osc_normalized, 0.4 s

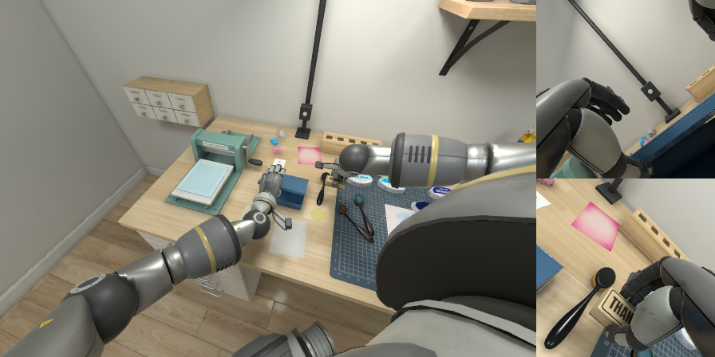R 492 -441 843, 0 0 -100, 71 -70 0, 25, tips 13 19 104, 18 57 105, 3 57 105, -11 56 102, -23 54 92. L 570 -276 848, 54 -54 -65, -46 46 -76, 56, tips 13 -5 104, 17 -74 105, 4 -74 105, -10 -74 102, -23 -76 92. Camera 202 -37 1323, 61 -32 -73, -47 -88 0

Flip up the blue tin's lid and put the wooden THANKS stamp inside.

[0.000, 0.000, 0.000, 0.000, 0.000, 0.000, 0.73, 0.000, 0.000, 0.000, 0.000, 0.000, 0.000, 0.000, 0.000, 0.000, 0.000, 0.000, 0.000, 0.000, 0.000, 0.000, 0.174, -0.169, 0.321, -0.102, -0.102, -0.001, -0.37, 0.000, 0.000, 0.007, 0.000, 0.000, 0.000, 0.000, 0.000, 0.000, 0.000, 0.000, 0.000, 0.000, 0.000, 0.000]
